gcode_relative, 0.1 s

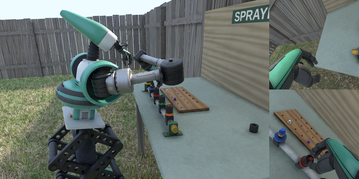R 448 -15 148, 1 -1 -100, 100 -9 1, 16, tips 15 31 125, 24 63 126, 6 62 126, -10 41 66, -22 39 60. L 458 476 215, 0 -1 -100, -92 -38 0, 30, tips 15 -24 124, 24 -69 126, 6 -69 126, -10 -40 66, -22 -39 60. Base. Camera -117 -974 485, 38 87 -31, 91 -41 -5

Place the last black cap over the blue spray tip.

T1 G91 G1 X-0.1 Y0.1 Z1.0 A0.0 B0.0 C0.0 S15.6
T1 M100 (thumb) 0.0 -2.8 0.1
T1 M100 (index) -0.4 2.8 0.1
T1 M100 (middle) -0.1 2.8 0.1
T2 G91 G1 X0.0 Y0.0 Z0.0 A0.0 B0.0 C0.0 S29.7
